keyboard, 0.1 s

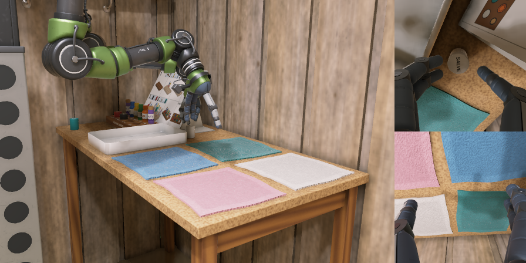R 20 219 1119, 14 98 10, -58 0 82, 126, tips 0 -75 146, 12 74 147, -12 74 147. L -24 290 1490, -8 100 5, 54 0 84, 51, tips 0 35 145, 12 -33 146, -12 -33 147. Base. Camera 1167, 0 22 97, 100 -1 0

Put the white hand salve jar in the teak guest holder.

L> f6 x2 thumb 0 -2 0 index 0 1 0 middle 0 1 0
